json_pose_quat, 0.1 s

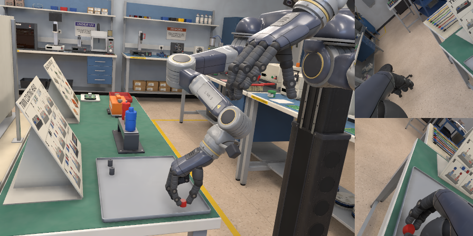R 408 164 900, 0 0 -100, 99 -17 0, 11, tips 15 33 124, 23 60 125, 6 59 125, -10 41 57, -21 41 52. L 361 381 1226, 0 0 -100, -100 0 0, 96, tips 15 12 123, 21 -106 124, 4 -106 125, -13 -107 122, -28 -104 102. Base. Camera 664 867 1314, -29 -92 -26, -96 28 8
{"right": {"position": [0.408, 0.164, 0.900], "rotation": [0.000, -0.765, -0.643, -0.001], "gripper": 0.011, "thumb": [0.015, 0.033, 0.124], "index": [0.023, 0.060, 0.125], "middle": [0.006, 0.059, 0.125], "ring": [-0.010, 0.041, 0.057], "little": [-0.021, 0.041, 0.052]}, "left": {"position": [0.361, 0.381, 1.226], "rotation": [0.001, 0.706, -0.709, -0.001], "gripper": 0.096, "thumb": [0.015, 0.012, 0.123], "index": [0.021, -0.106, 0.124], "middle": [0.004, -0.106, 0.125], "ring": [-0.013, -0.107, 0.122], "little": [-0.028, -0.104, 0.102]}, "base": [0.000, 0.000, 0.000]}

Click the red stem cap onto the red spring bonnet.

{"right": {"position": [0.410, 0.145, 0.938], "rotation": [0.000, -0.765, -0.644, 0.000], "gripper": 0.000, "thumb": [0.016, 0.047, 0.120], "index": [0.022, 0.052, 0.123], "middle": [0.006, 0.053, 0.122], "ring": [-0.011, 0.042, 0.057], "little": [-0.021, 0.041, 0.051]}, "left": {"rotation": [0.000, 0.706, -0.709, -0.002]}}
